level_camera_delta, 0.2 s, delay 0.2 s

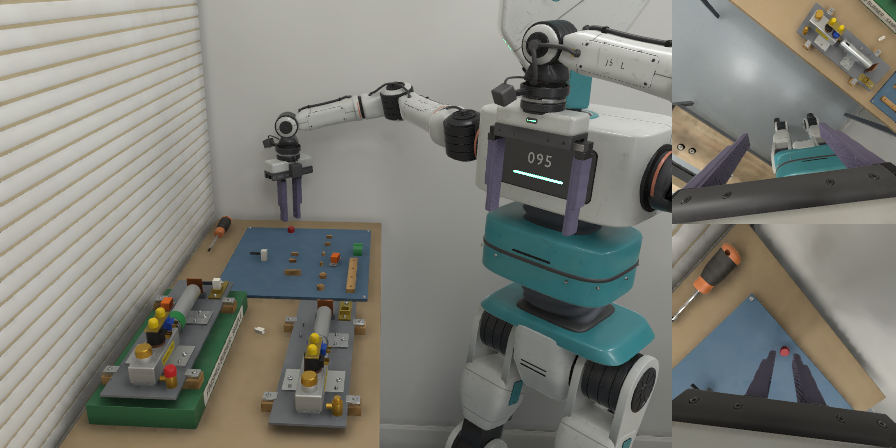R -131 612 1600, 0 100 0, 80 0 59, 31. L 303 340 891, 0 100 0, -65 0 76, 128. Base. Camera 664, 0 37 93, 100 0 0

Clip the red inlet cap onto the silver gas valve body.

R499512502500501500500 L500500500 B500500500
